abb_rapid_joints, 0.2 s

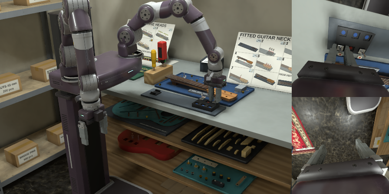R joints 32 23 26 122 0 9 -32, 301 -338 86, 0 0 -100, 0 100 0, 94. L joints 13 45 21 84 -2 30 76, 488 292 52, 0 2 -100, -100 4 0, 26. Torso joints 745. Base. Camera 1250 -1196 767, -58 72 -39, 79 61 -5
T_ROB_R: MoveAbsJ [31.9,23.3,25.6,122.1,0.2,9.1,-32.2], vmax, fine, tool0;
T_ROB_R: g_MoveTo 94.0;
T_ROB_L: MoveAbsJ [13.2,45.1,20.9,83.7,-1.7,30.1,76.1], vmax, fine, tool0;
T_ROB_L: g_MoveTo 26.2;
Set_torso [744.8];
Set_base [0.0,0.0,0.0];

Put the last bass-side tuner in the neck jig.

T_ROB_L: MoveAbsJ [13.2,42.0,20.1,85.1,-1.6,32.6,76.0], vmax, fine, tool0;
